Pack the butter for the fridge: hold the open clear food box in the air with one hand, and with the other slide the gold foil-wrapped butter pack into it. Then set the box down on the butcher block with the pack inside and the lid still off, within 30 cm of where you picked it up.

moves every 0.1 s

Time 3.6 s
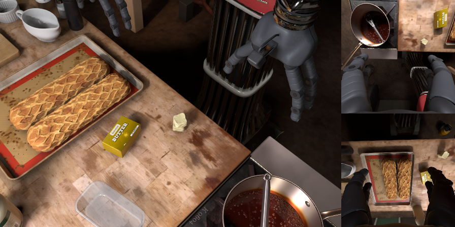C556 R457638422500600500569500428126t518426647i518574647m482574647r482426647e445590502 L542614344500600500431500572126t518574647i518426647m482426647r482574647e620568364

R501499501 L501499501
L496502500500497501500t500496500i500504500m500504500r500496500
L488506498500492502500t500493500i500507500m500507500r500492500
L477513494499486504500t500490500i500510500m500510500r500490500
R500498500 L468520492499481506500t500490500i500510500m500510500r500490500
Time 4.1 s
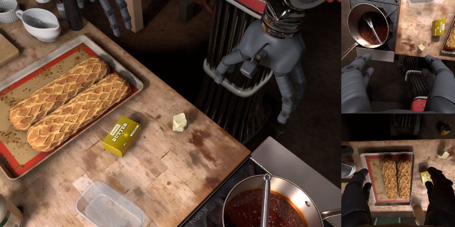C556 R457638422500600500569500428126t518426647i518574647m482574647r482426647e445590502 L535619342496600499422497562114t518565647i518435647m482435647r482565647e617569364

L462525491499476507500t500491500i500511500m500511500r500490500
L459526490499474508500t500493500i500511500m500511500r500490500
L458526490499474508500t500495500i500511500m500511500r500489500e472505498
L457527490499474508500t500495500i500511500m500511500r500489500e470506499
L457527490499474508500t500494500i500511500m500511500r500489500e469507500
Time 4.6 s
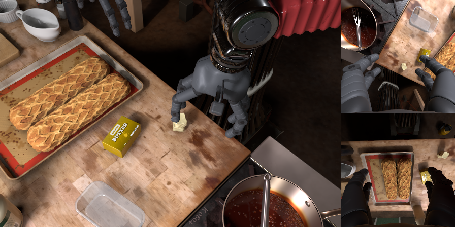C556 R457638422500600500569500428126t518426647i518574647m482574647r482426647e445590502 L516631338486599495404488526089t518555647i518450647m482450647r482550647e603572363

L457527490499473509500t500493500i500511500m500511500r500489500e467508501
L457527489499473509500t500492500i500511500m500512500r500488500
L457526490498473508500t500491500i500512500m500512500r500488500
L456527490498473508500t500491500i500512500m500512500r500488500
L457527490498473508500t500491500i500512500m500512500r500488500
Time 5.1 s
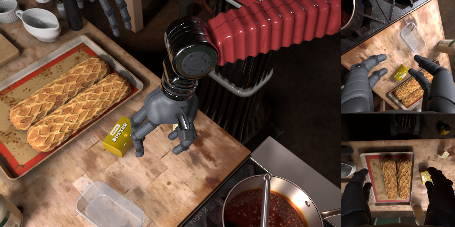C556 R457638422500600500569500428126t518426647i518574647m482574647r482426647e445590502 L491647331477596484407474476056t518541647i518469647m482469647r482532647e584577364

L457528490499473509500t500491500i500512500m500512500r500488500
L457527490499474509500t500490500i500506500m500506500r500494500
L459531491498474508500t500490500i500506500m500506500r500494500
L461536491498474508500t500489500e457536517
L468539493498476507500t500494500
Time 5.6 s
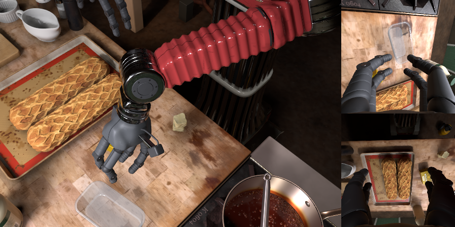C556 R457638422500600500569500428126t518426647i518574647m482574647r482426647e445590502 L470664326475593472431462438030t518525647i518479647m482479647r482521647e562590371

L475542494499479507500t500494500
L484534496499485505500t500497499i500504499m500504499r500496499
L491525498499490504500t500492497i500511496m500510496r500489496
L495513499499494502500t500498499i500501499m500501499r500499499
L498505500499497501500t500500501i500497501m500497501r500503501
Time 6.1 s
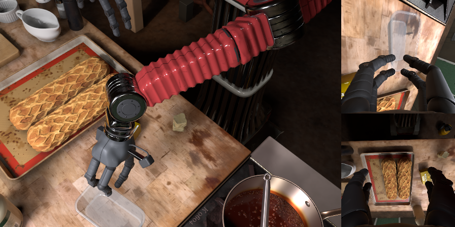C556 R457638422500600500569500428126t518426647i518574647m482574647r482426647e445590502 L463678324476591466448458426018t518519645i518485645m482485645r482515645e550605379

Lm500494502
hold
hold
hold
L501498501
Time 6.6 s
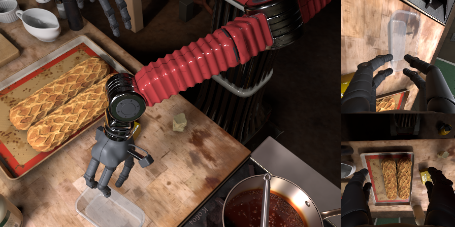C556 R457638422500600500569500428126t518426647i518574647m482574647r482426647e445590502 L463678324476591465448458426024t518520647i518481647m482480646r482519647e550605379

L502497501
L502497501
hold
hold
L501509501
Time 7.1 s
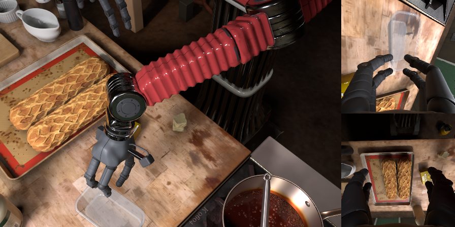C556 R457638422500600500569500428126t518426647i518574647m482574647r482426647e445590502 L463678324476591465448458426024t518520647i518481647m482480646r482519647e550605379

L501520502
L501530502
L501530501
L505529504501503499500
L508523507502507499500
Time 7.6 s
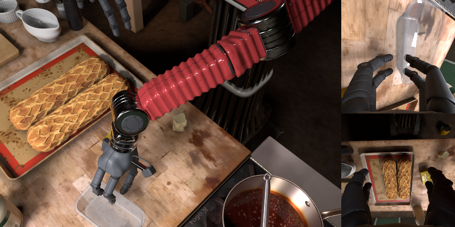C556 R457638422500600500569500428126t518426647i518574647m482574647r482426647e445590502 L464693326476591467446459427024t518520647i518481647m482480646r482519647e549614380

L514512511503513497500
L520504514505518496500
L523497514505521495500
L524496513505522494500
L524496510505521494500
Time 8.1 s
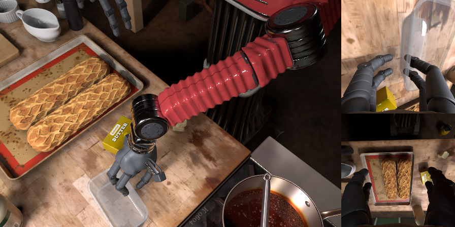C556 R457638422500600500569500428126t518426647i518574647m482574647r482426647e445590502 L474695332475595482422469446024t518520647i518481647m482480646r482520647e560610371

L524496508505521494500
L525497506504522493500
L525497505504522492500
L524497504503521492500
L523497502502520493500
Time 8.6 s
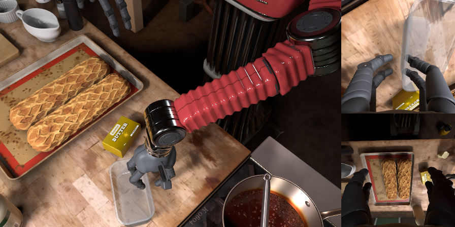C556 R457638422500600500569500428126t518426647i518574647m482574647r482426647e445590502 L487694335483598496404483478024t518520647i518481647m482480646r482520647e568609365

L519497501501516494500
L515497499501511496500
L508498500501506498500
hold
hold
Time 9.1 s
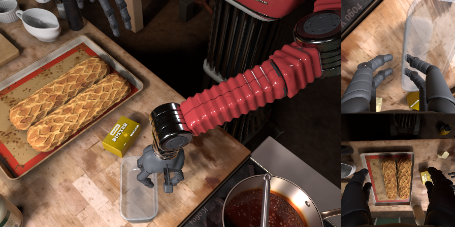C556 R457638422500600500569500428126t518426647i518574647m482574647r482426647e445590502 L492694335488599499401488492024t518520647i518481647m482480646r482520647e571608364

hold
L501491501500499500500t500503500i500496500m500497500r500503500
L501482501500498500500t500506500i500493500m500493500r500507500
L500472501499497500500t500509500i500490500m500490500r500510500
L499468503500495500500t500510500i500489500m500489500r500511500
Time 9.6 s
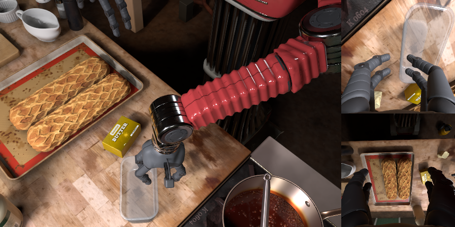C556 R457638422500600500569500428126t518426647i518574647m482574647r482426647e445590502 L492687335488599498401488489039t518528647i518473647m482473647r482527647e572605363

L494469508500490499500t500511500i500488500m500488500r500512500
Re500499500 L489476515501485498500t500511500i500488500m500488500r500512500e488483507
L483487522501481498500t500511500i500488500m500488500r500512500
L479495526502478498500t500511500i500488500m500488500r500512500
L479501528502477497500t500511500i500488500m500488500r500512500
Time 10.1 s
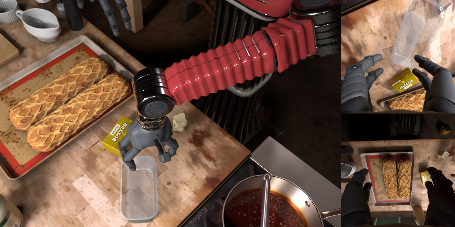C556 R457638422500600500569500428126t518426647i518574647m482574647r482426647e445589502 L484679344491600497409491459074t518545647i518455647m482455647r482545647e566598367

L478501528502477497500t500511500i500488500m500488500r500512500
L478501527502478497500t500511500i500488500m500488500r500512500
L478501528502478498500t500511500i500489500m500489500r500511500
L478501528501477498500t500512500i500489500m500489500r500511500
L480500527501478498500
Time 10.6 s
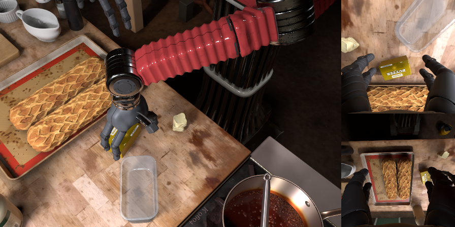C556 R457638422500600500569500428126t518426647i518574647m482574647r482426647e445589502 L473681358497600498432497427110t518563647i518438647m482438647r482562647e553600376

L481500525501480498500t500504499r500504499
L484500521501483498500
L488500515501488498500
L492500511501492499500
L497499506500496500500
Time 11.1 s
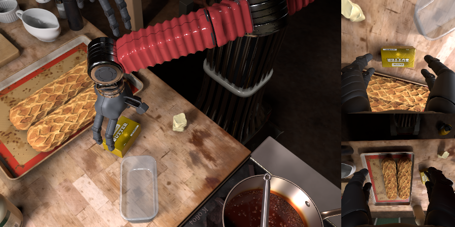C556 R457638422500600500569500428126t518426647i518574647m482574647r482426647e445589502 L466681366501600500451500413114t518565646i518436647m482435647r482565646e544603385

hold
hold
L500498500500500500500
hold
hold
